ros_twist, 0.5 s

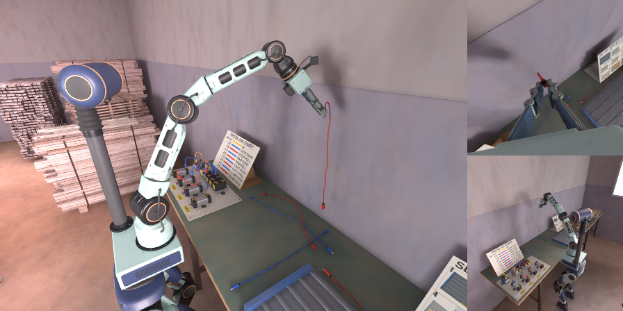R 671 -161 614, 64 -29 -71, -41 -91 0, 12. Base. Camera -15 -695 818, 45 78 -43, 86 -50 -2

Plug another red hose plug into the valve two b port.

twist: {linear: {x: -0.130, y: 0.057, z: -0.100}, angular: {x: 0.14, y: 0.36, z: 0.24}}
gripper: {position: 0.000}
cmd_vel: {linear: {x: 0.000, y: 0.000}, angular: {z: 0.000}}
